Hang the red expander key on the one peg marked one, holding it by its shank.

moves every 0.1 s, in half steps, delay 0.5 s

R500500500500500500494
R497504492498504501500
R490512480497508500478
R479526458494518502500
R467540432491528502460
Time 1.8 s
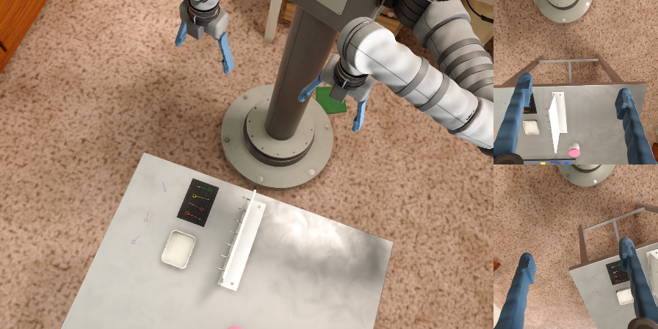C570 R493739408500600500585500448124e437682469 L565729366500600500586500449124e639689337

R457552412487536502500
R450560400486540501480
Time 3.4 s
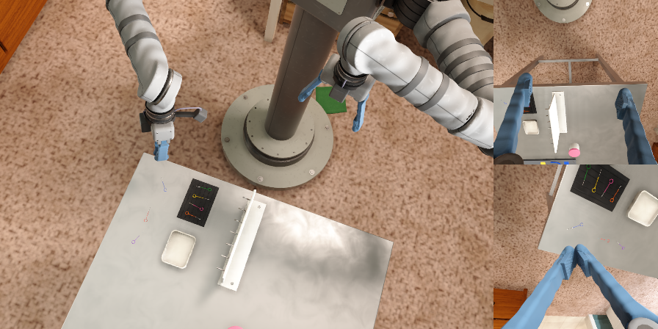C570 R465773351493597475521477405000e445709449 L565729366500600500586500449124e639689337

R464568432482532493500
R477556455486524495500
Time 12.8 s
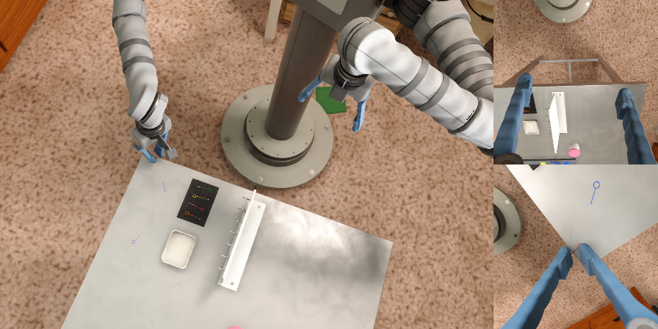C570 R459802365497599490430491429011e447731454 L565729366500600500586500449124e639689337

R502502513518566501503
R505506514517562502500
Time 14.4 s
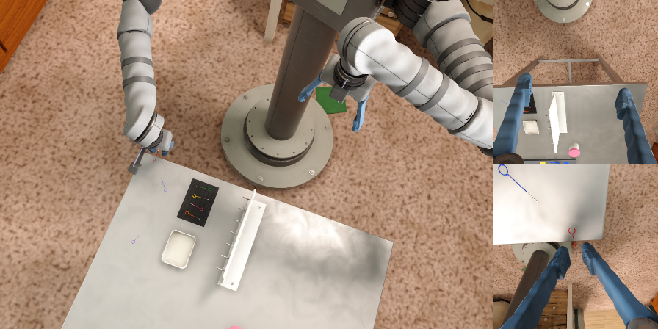C570 R461807373504598517403500522018e454730444 L565729366500600500586500449124e639689337

hold
hold
hold
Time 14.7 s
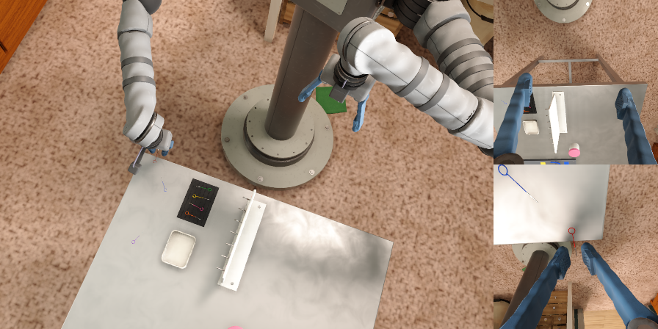C570 R460807373504598517403500522018e454730444 L565729366500600500586500449124e639689337

hold
R500494500
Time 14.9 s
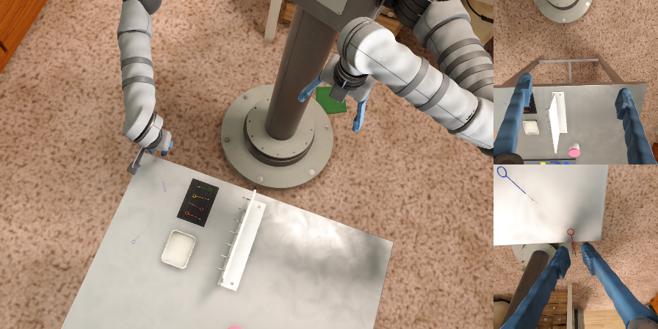C570 R460807372504598517403500522018e454730444 L565729366500600500586500449124e639689337

R500488500
R500478500
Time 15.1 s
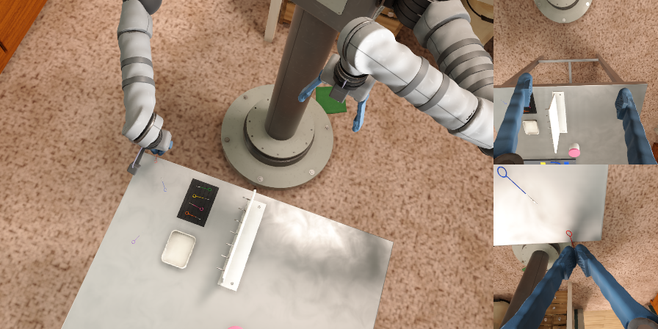C570 R460807372504598517403500522000e454730444 L565729366500600500586500449124e639689337

R498472497
R494464482
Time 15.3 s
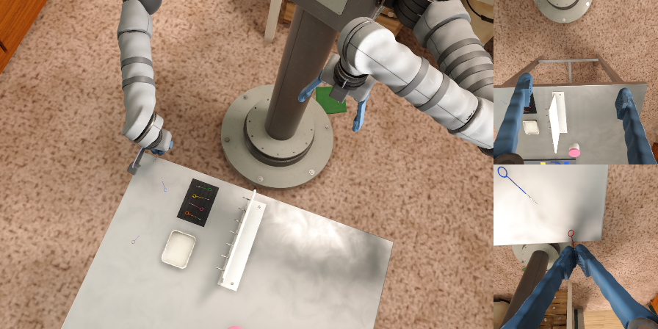C570 R460807372504598517403500522000e454730444 L565729366500600500586500449124e639689337

R488460467
R487466462
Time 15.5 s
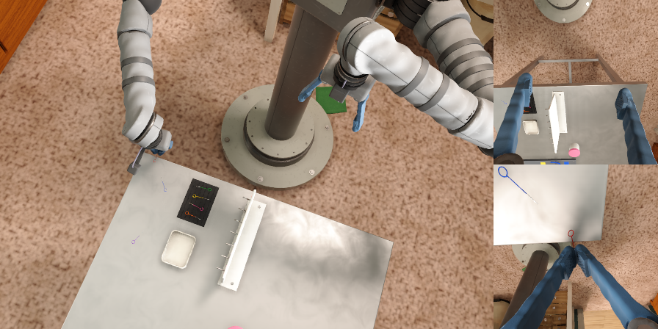C570 R460807372504598517403500522000e454730444 L565729366500600500586500449124e639689337

R489476468
R494488482
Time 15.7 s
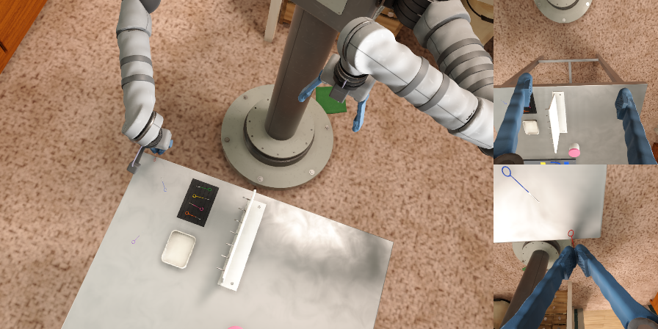C570 R460804372503598517403500522000e453729444 L565729366500600500586500449124e639689337

hold
hold
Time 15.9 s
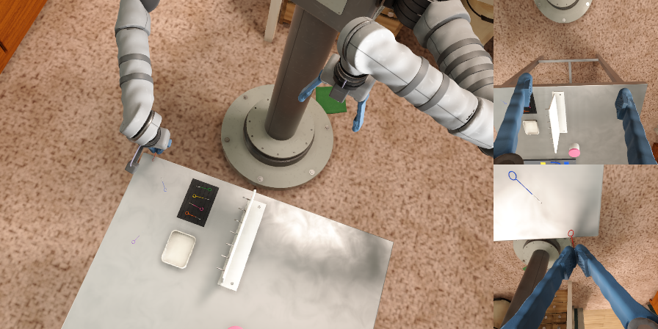C570 R460801371504598517403500522000e453727443 L565729367500600500586500449124e639689337

hold
R500494497496498498500
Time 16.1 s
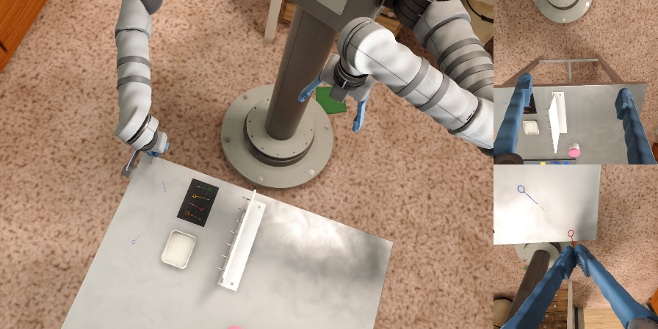C570 R458798367504598517403500522000e455724439 L565729366500600500586500449124e639689337

R504488495492494493500
R513478490484488489500
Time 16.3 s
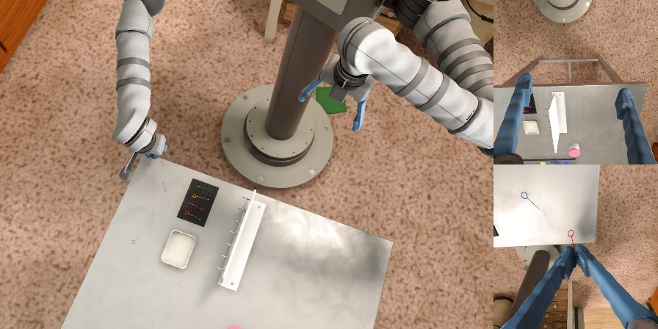C570 R458797366504598517403500523000e457723437 L565729366500600500586500449124e639689337

R524470485478480484500
R541468472468472481500
R554470462462468479500
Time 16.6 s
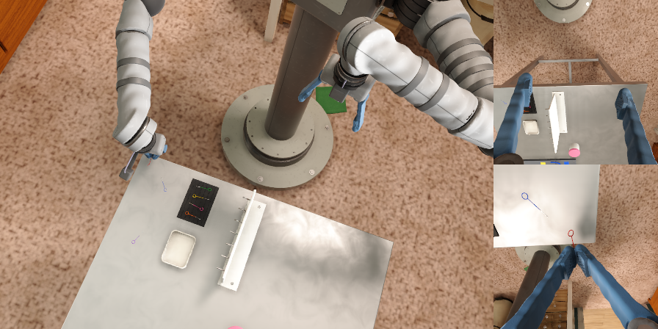C570 R458797365504598517403500522000e457723437 L565729366500600500586500449124e639689337

R567476455454464479500
R571482452450464480500e489558543
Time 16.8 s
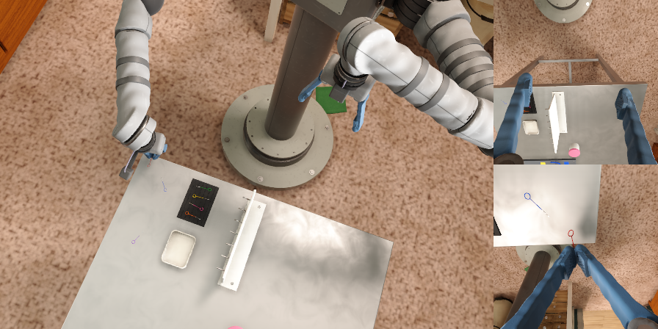C570 R458796365504599516402501522000e456723438 L565729366500600500586500449124e639689337

R574488452448462481500
R576492451447464482500
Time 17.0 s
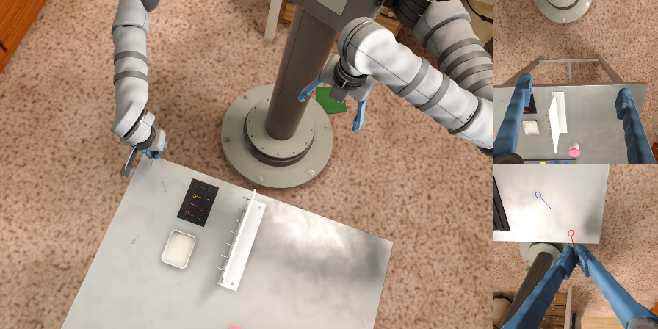C570 R460793364508599509401507515000e454723441 L565729366500600500586500449124e639689337

R574494452445464486500
R574498452444466489500
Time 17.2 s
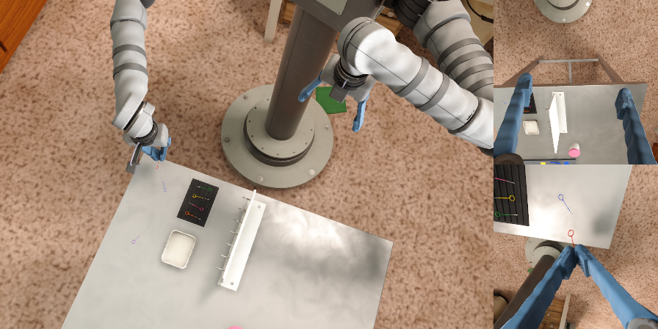C570 R465791360514599499401514504000e451725444 L565729366500600500586500449124e639689337

R574500452441468491500
R575502454440470493500
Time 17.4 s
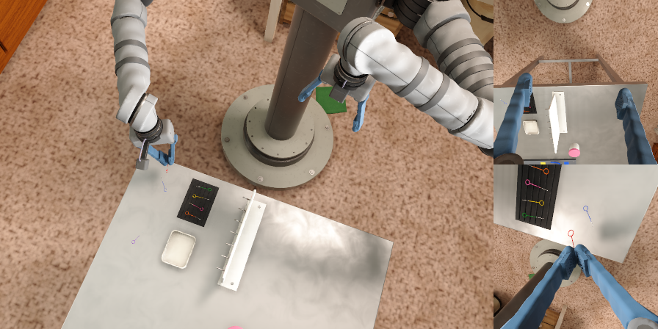C570 R471789356521597486402519490000e450729448 L565729367500600500586500449124e639689337

R575506454439472495500
R575508457439474498500e547582527
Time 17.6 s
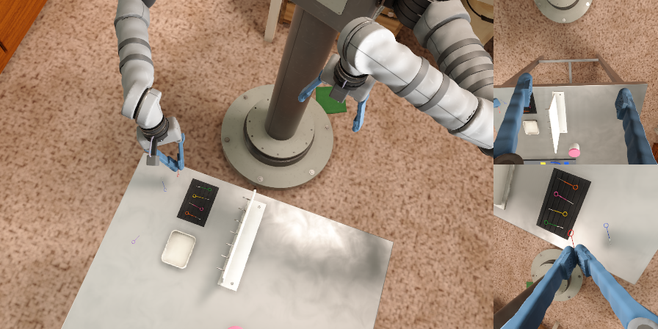C570 R478788352528592474406522475000e451735451 L565729366500600500586500449124e639689337

R569510461443478500500e552578523
R561510467448482501500
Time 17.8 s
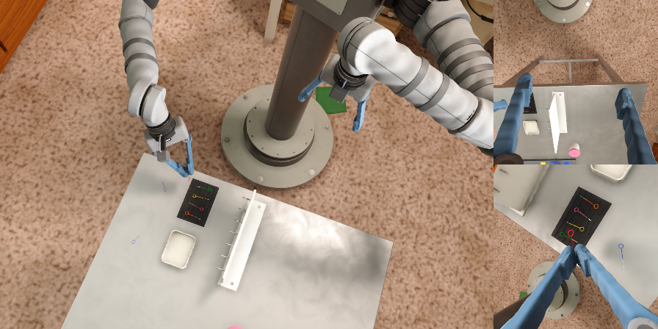C570 R484788347535586462410519461000e452741454 L565729367500600500586500449124e639689337

R548508474458488501500
R537508480468492501500
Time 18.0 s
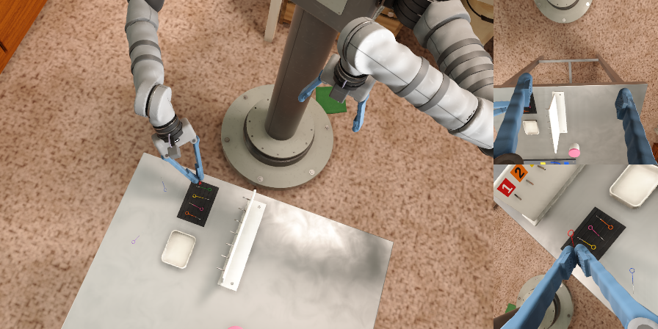C570 R490788344539579454413515452000e454748457 L565729366500600500586500449124e639689337

R529508486480496500500
R524510489488496501500
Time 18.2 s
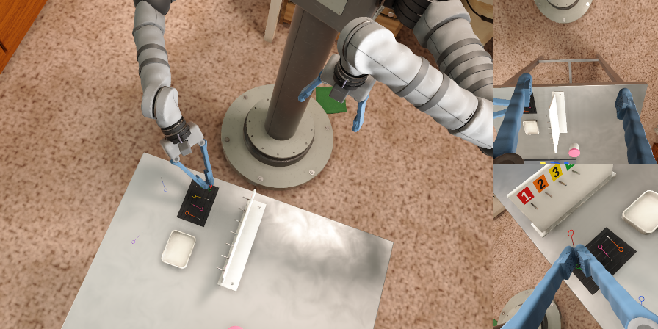C570 R498788339546567441420503441000e458754459 L565729366500600500586500449124e639689337

R523510490493498500500
R518508491496498501500
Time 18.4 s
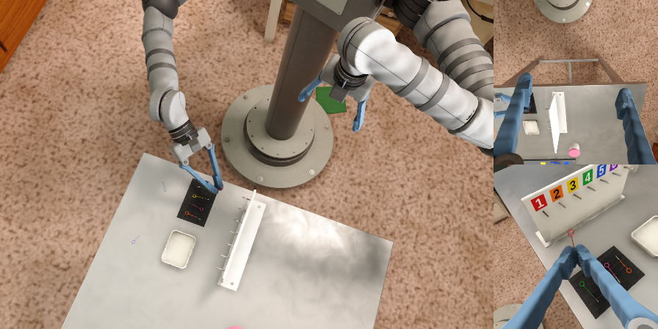C570 R503789336549559436423495437000e462761461 L565729367500600500586500449124e639689337

R512506496
hold
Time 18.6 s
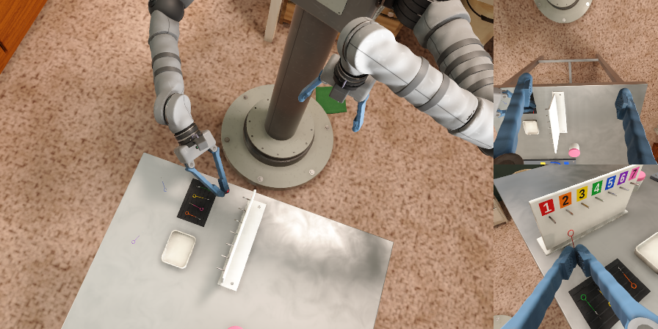C570 R507790334551549430426485435000e466765462 L565729366500600500586500449124e639689337

hold
R502500499
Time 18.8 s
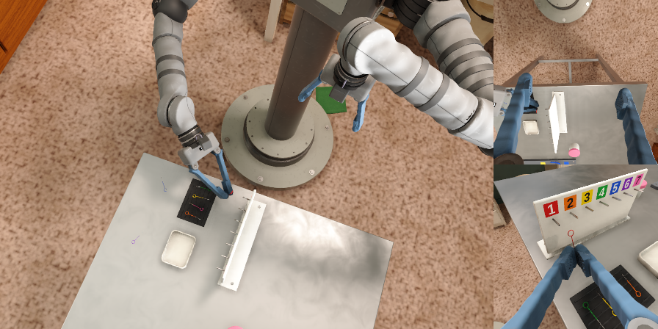C570 R510791333552546428426482435000e468766462 L565729366500600500586500449124e639689337

hold
R502500499
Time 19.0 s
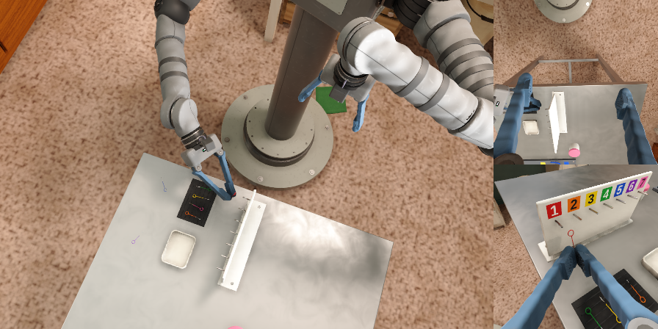C570 R512791332553545428427481435000e469767462 L565729366500600500586500449124e639689337

R506502498
R515504496
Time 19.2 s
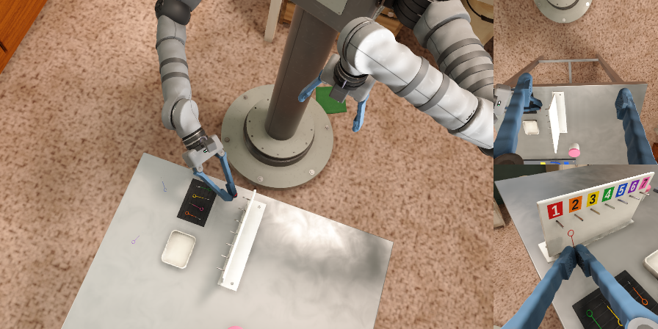C570 R512792332553545428427480435000e469767462 L565729366500600500586500449124e639689337

R519506496
R518504494
R515504494
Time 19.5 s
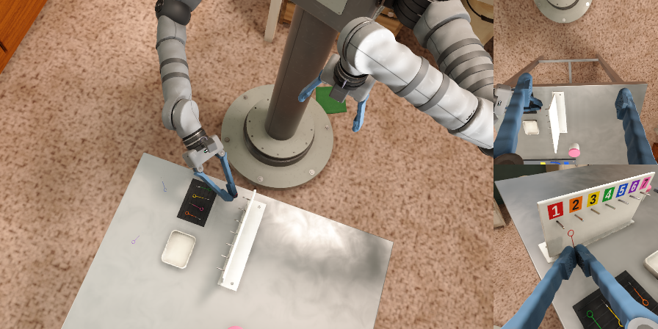C570 R512792331553545428427480435000e469767461 L565729366500600500586500449124e639689337

R514504495
R514502495
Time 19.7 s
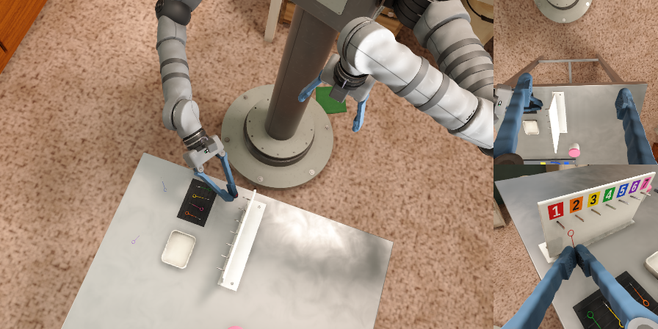C570 R513792331553545428427480435000e470767461 L565729366500600500586500449124e639689337

R514502495
R514504495
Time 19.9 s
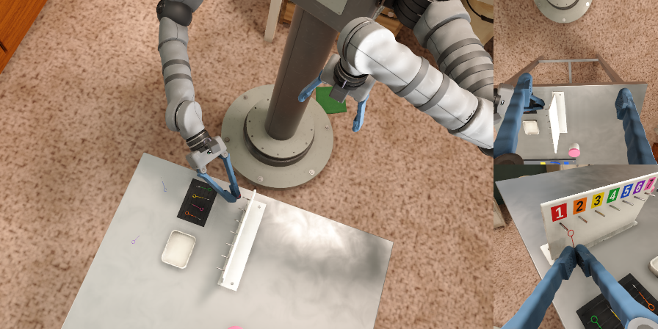C570 R515792331553545428427480434000e470768461 L565729366500600500586500449124e639689337

R512504496
R509504498
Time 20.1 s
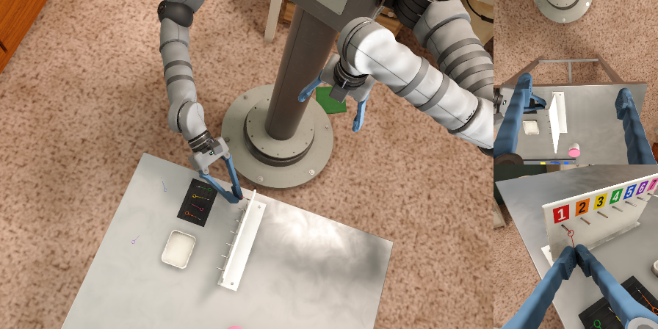C570 R516793330553545428427480434000e471768460 L565729366500600500586500449124e639689337

hold
hold
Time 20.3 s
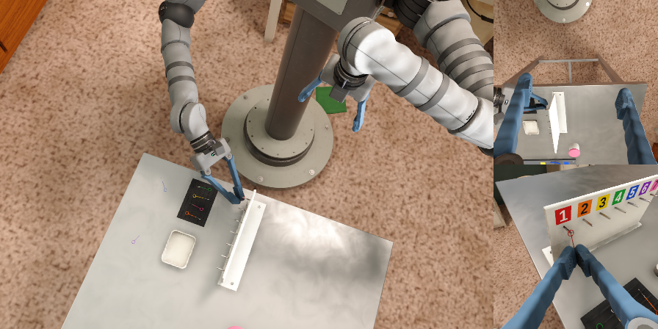C570 R517793330553545428427480435000e472768460 L565729366500600500586500449124e639689337

hold
R500500500500500500510
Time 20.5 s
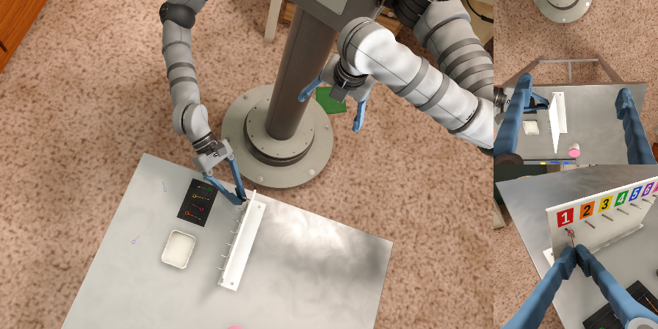C570 R518793329553545428427480435000e473768459 L565729366500600500586500449124e639689337

hold
hold
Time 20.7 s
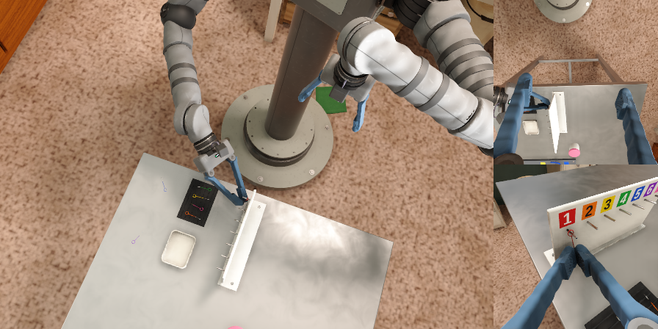C570 R520794329553545428427480435000e473769459 L565729366500600500586500449124e639689337

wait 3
R498500501
R492498509
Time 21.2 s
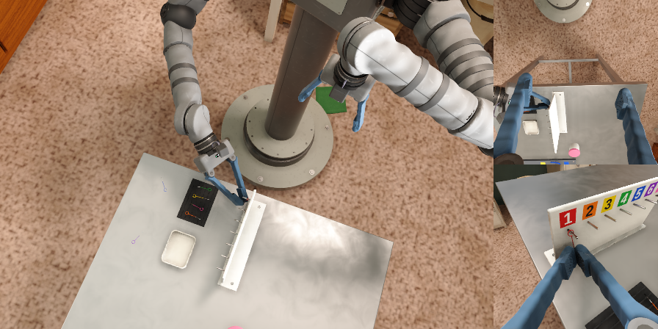C570 R520794329553545428427480435000e473769459 L565729366500600500586500449124e639689337

R484494519500500500503
R478486534
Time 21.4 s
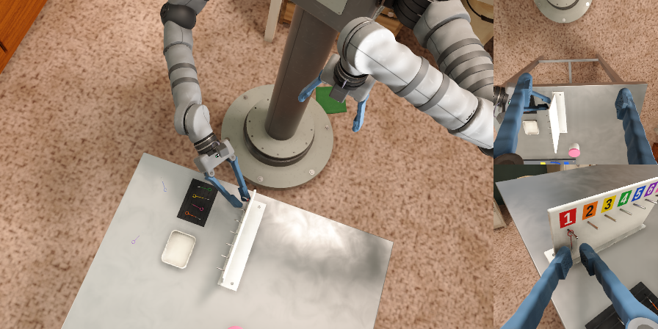C570 R520794329553545428427480435016e473769459 L565729366500600500586500449124e639689337

R473476547500500500513
R466462565
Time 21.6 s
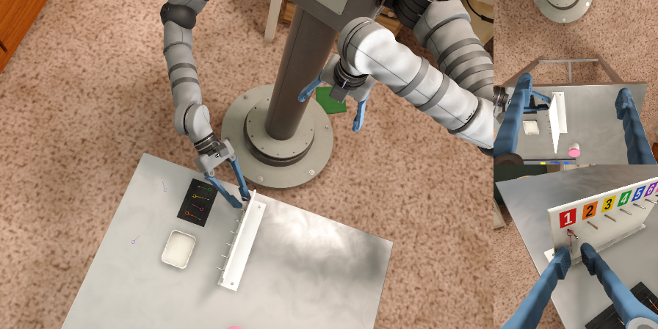C570 R520794329553545428427480435016e473769459 L565729366500600500586500449124e639689337

R461448579499500498519e454494572
R462444583e453490575
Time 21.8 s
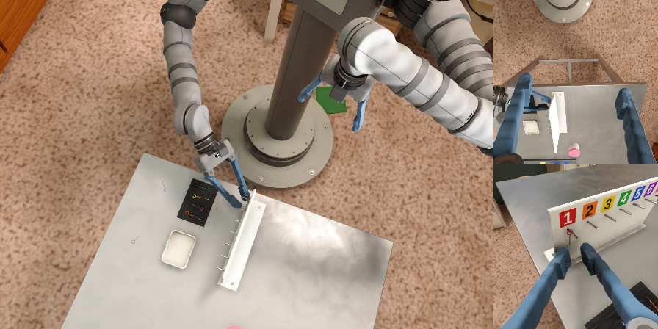C570 R519794329553545428427480435016e473769459 L565729366500600500586500449124e639689337

R466448578500498500503e459486568
R474458559
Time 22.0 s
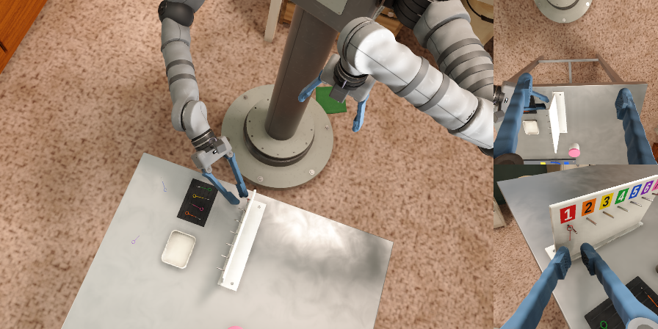C570 R517793332553545428427480435016e471769462 L565729366500600500586500449124e639689337

R483472540
R491486522
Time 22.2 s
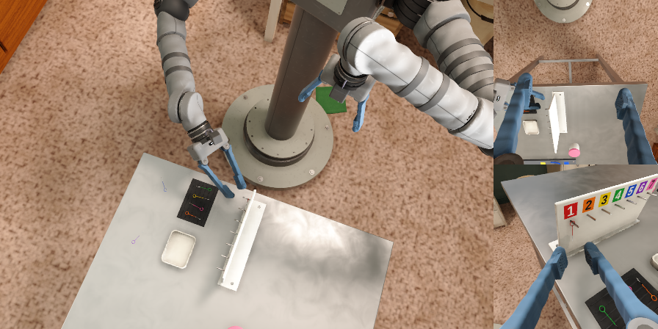C570 R514790338552545428427480435029e467768467 L565729366500600500586500449124e639689337

R497494510
hold
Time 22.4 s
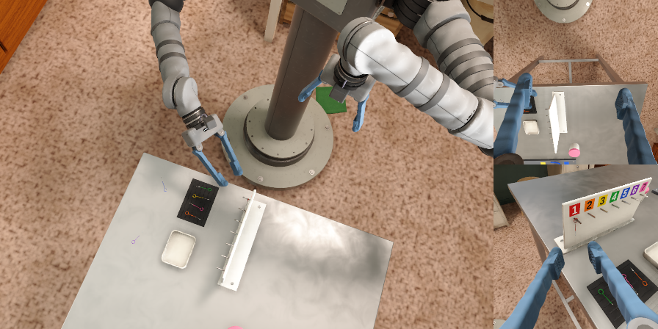C570 R511784345552545427426480435037e463768474 L565729366500600500586500449124e639689337

hold
hold
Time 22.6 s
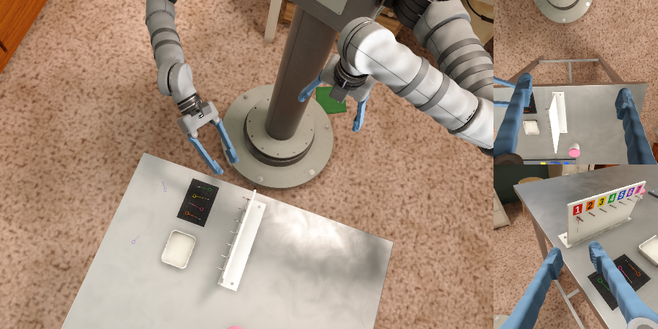C570 R508781350552545427427480435040e459766480 L565729366500600500586500449124e639689337

hold
hold
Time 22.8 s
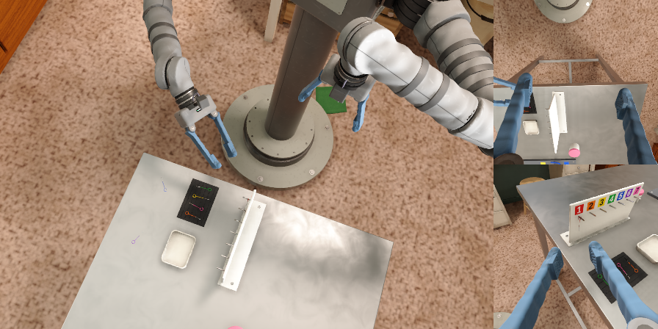C570 R507778354552545428427480435040e458766482 L565729366500600500586500449124e639689337

hold
hold
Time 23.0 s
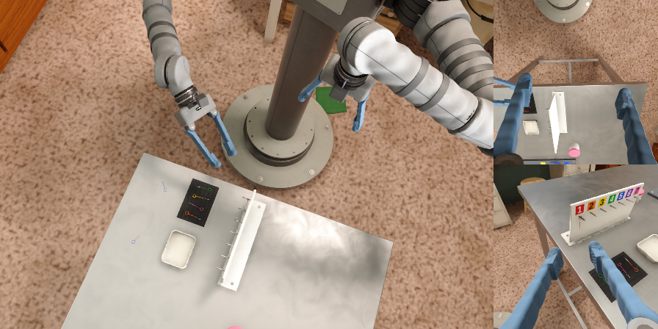C570 R507778354552545428427480435040e458765482 L565729367500600500586500449124e639689337

hold
hold
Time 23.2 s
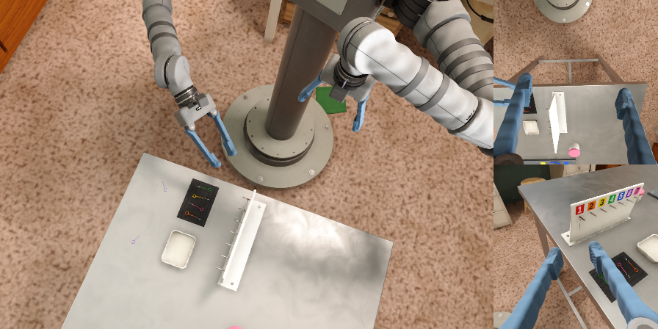C570 R507778354553545428427480435040e458765482 L565729367500600500586500449124e639689337

hold
hold
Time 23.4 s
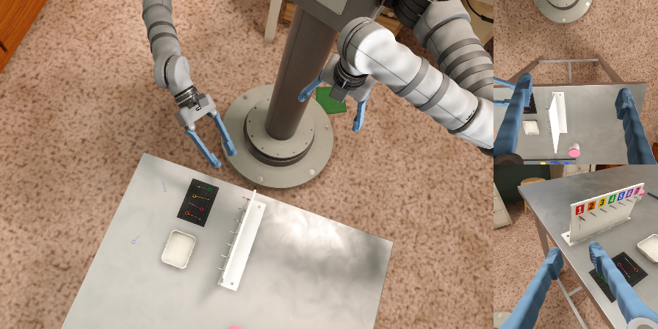C570 R507778354553545428427480435040e458765482 L565729366500600500586500449124e639689337

hold
hold
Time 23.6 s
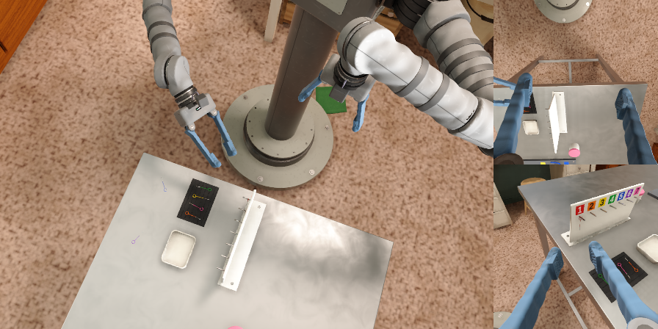C570 R507778354553545428427480435040e458765482 L565729366500600500586500449124e639689337

done
